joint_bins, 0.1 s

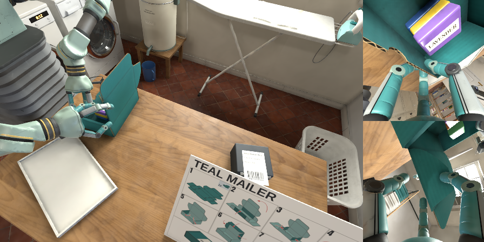R joints 71 46 -77 92 -71 36 90, 608 -84 971, 36 84 -40, -39 52 76, 66, tips 0 -39 146, 37 23 147, -35 20 147. L joints 97 19 -116 113 -126 45 91, 460 -58 872, 20 -48 -86, 97 0 23, 0, tips 0 10 146, 4 -4 145, -5 -3 146. Torso joints 338. Base. Camera 962 -356 1466, -17 56 -81, 93 35 5

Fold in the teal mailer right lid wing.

124 130 133 125 134 136 112 113 128 128 128 127 128 128 128 128 128 128 128 128 128 128 128 128 56 128 128 128 128 128 128 128 128 128 128 128 128 128
